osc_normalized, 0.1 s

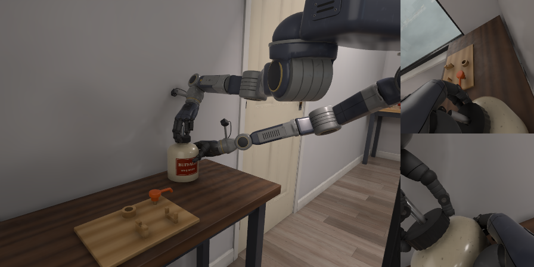R 592 281 89, -5 91 -40, 100 5 0, 96, tips 16 -20 119, 22 112 121, 3 111 122, -12 110 120, -28 103 103. L 588 303 171, 0 0 -100, 71 -71 0, 57, tips 15 -9 125, 24 -81 125, 6 -81 126, -10 -40 66, -21 -39 59. Base. Camera -332 590 415, 91 -36 -23, -36 -93 1

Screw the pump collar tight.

[0.000, 0.000, 0.000, 0.000, 0.000, 0.000, -1.00, -0.009, 0.000, 0.005, 0.000, 0.000, 0.000, 0.008, 0.006, 0.004, 0.000, 0.000, 0.000, 0.000, 0.000, 0.000, 0.000, 0.000, 0.000, 0.000, 0.000, 0.000, -0.12, 0.000, -0.022, 0.000, -0.005, 0.011, 0.000, 0.000, -0.011, -0.002, 0.000, 0.000, 0.000, 0.000, 0.000, 0.000, 0.000, 0.000, 0.000]
